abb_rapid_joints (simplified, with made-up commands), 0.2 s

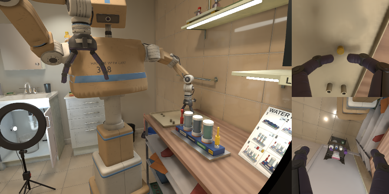R joints 134 28 -95 120 -83 41 93, 293 -186 1235, 0 0 -100, 0 100 0, 126, tips 0 -74 146, 0 74 147. L joints 101 119 -145 88 -44 -4 -121, 13 627 840, 0 0 -100, 100 -2 0, 24, tips 0 21 130, 0 -20 131. Torso joints 625. Base. Camera 896 -298 1286, -84 50 -22, 52 85 -2
T_ROB_R: MoveAbsJ [133.7,27.5,-95.3,119.9,-83.2,40.9,93.2], v10, fine, tool0;
T_ROB_R: g_MoveTo 126.1;
T_ROB_R: Set_thumb [0.0,-74.4,146.1];
T_ROB_R: Set_index [0.0,73.7,146.7];
T_ROB_L: MoveAbsJ [100.9,118.9,-145.5,87.6,-43.7,-3.5,-121.4], v10, fine, tool0;
T_ROB_L: g_MoveTo 24.4;
T_ROB_L: Set_thumb [0.0,20.8,129.7];
T_ROB_L: Set_index [0.0,-20.2,130.5];
Set_torso [624.6];
Set_base [0.0,0.0,0.0];

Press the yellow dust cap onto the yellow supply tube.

T_ROB_R: MoveAbsJ [133.7,27.5,-95.3,120.0,-83.1,40.9,93.2], v10, fine, tool0;
T_ROB_R: Set_index [0.0,73.6,146.8];
T_ROB_L: MoveAbsJ [100.8,118.8,-145.3,87.6,-43.8,-3.5,-121.2], v10, fine, tool0;
T_ROB_L: g_MoveTo 24.3;
T_ROB_L: Set_thumb [0.0,20.4,129.9];
T_ROB_L: Set_index [0.0,-20.7,129.9];
Set_base [0.1,0.0,0.0];
